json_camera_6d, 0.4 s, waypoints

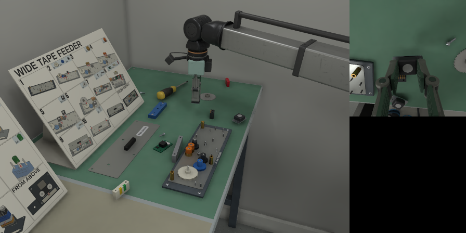R 73 -75 1108, 0 86 50, 17 -50 85, 27. Base. Camera 561, 0 -87 -50
{"arm": {"position": [0.073, -0.075, 1.108], "rotation": [-0.985, -0.084, 0.150, 0.172, -0.495, 0.852], "gripper": 0.027}, "base": [0.000, 0.000, 0.000]}

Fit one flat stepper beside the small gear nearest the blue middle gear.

{"arm": {"position": [0.078, -0.031, 1.022], "rotation": [-0.947, 0.162, -0.277, -0.320, -0.472, 0.822], "gripper": 0.019}, "base": [0.000, 0.000, 0.000]}
